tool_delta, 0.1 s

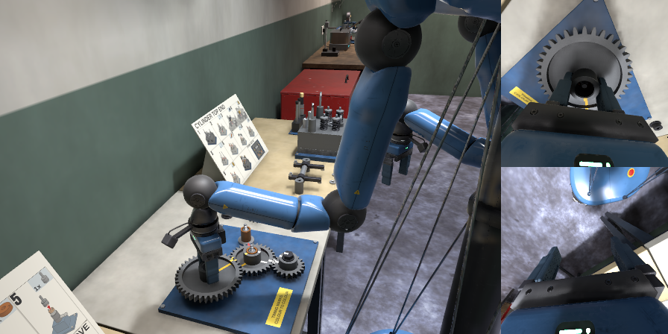R 459 589 1123, 0 100 0, -76 0 -65, 94. L -126 628 728, 0 100 0, -43 0 90, 46. Base. Camera 697, -2 43 90, 100 4 0

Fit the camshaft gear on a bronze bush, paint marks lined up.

R501499500500500500500 L499500510500500500480 B500500500
